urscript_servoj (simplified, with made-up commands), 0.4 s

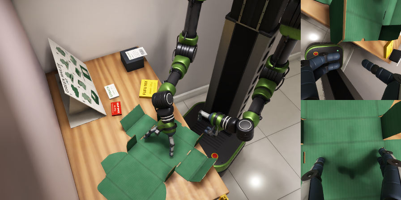R joints -19 7 90 31 -67 93, 577 -23 28, 42 -5 -91, 3 -100 7, 126, tips 0 -75 146, 12 74 147, -12 74 147. L joints 9 -16 105 76 -97 86, 363 76 47, 3 -59 -81, 0 -81 59, 47, tips 0 32 129, 12 -31 131, -12 -32 131. Torso joints 658. Base. Camera 1060 364 1158, -46 -41 -79, -66 75 -1
right: servoj([-0.3274, 0.1177, 1.5741, 0.5441, -1.1714, 1.6147])
right: rq_move(0)
right: set_thumb([0.000, -0.075, 0.146])
right: set_index([0.012, 0.074, 0.147])
right: set_middle([-0.012, 0.074, 0.147])
left: servoj([0.1552, -0.2733, 1.8320, 1.3215, -1.6893, 1.4993])
left: rq_move(160)
left: set_thumb([0.000, 0.032, 0.129])
left: set_index([0.012, -0.031, 0.131])
left: set_middle([-0.012, -0.032, 0.131])
set_torso([0.658])
set_base([0.000, 0.000, 0.0000])

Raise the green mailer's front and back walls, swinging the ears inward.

right: servoj([-0.3483, 0.1266, 1.4983, 0.5388, -1.0857, 1.6206])
right: rq_move(1)
right: set_index([0.012, 0.074, 0.146])
right: set_middle([-0.012, 0.073, 0.147])
left: servoj([0.1562, -0.2700, 1.8270, 1.3223, -1.6902, 1.4986])
left: set_thumb([0.000, 0.033, 0.129])
set_base([0.000, 0.000, 0.0001])
